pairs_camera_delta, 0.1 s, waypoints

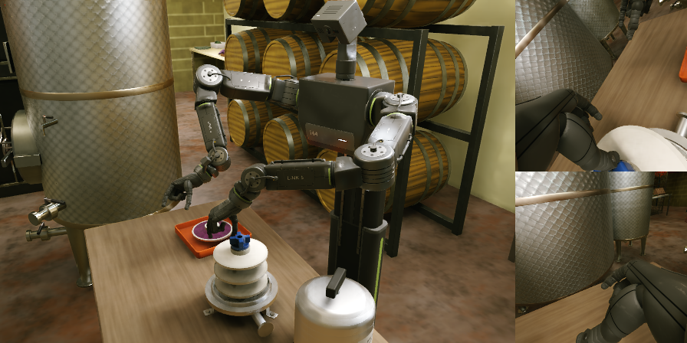R -255 104 1252, -21 90 -39, -95 -10 28, 45, tips 12 0 105, 12 78 106, 5 37 62, -8 34 55, -18 32 50. L -97 174 1118, 1 93 38, 100 -2 0, 31, tips 11 -12 104, 12 -73 106, 5 -36 63, -9 -34 55, -18 -33 50. Camera 802, -1 -92 -38

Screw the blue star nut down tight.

R: position x=+0 y=+0 z=+0 rotation rx=+0.0 ry=-0.5 rz=-0.2 thumb thumb_x=+0 thumb_y=+0 thumb_z=+0 index index_x=+0 index_y=+1 index_z=+0 middle middle_x=+0 middle_y=+0 middle_z=+0 ring ring_x=+0 ring_y=+0 ring_z=+0 little little_x=+0 little_y=+0 little_z=+0 | L: position x=+38 y=+8 z=-18 rotation rx=+0.0 ry=-15.3 rz=-5.7 grip=+5 thumb thumb_x=+5 thumb_y=+6 thumb_z=+0 index index_x=+0 index_y=+0 index_z=+0 middle middle_x=+0 middle_y=+0 middle_z=+0 ring ring_x=+0 ring_y=+0 ring_z=-1 little little_x=+0 little_y=+0 little_z=+0
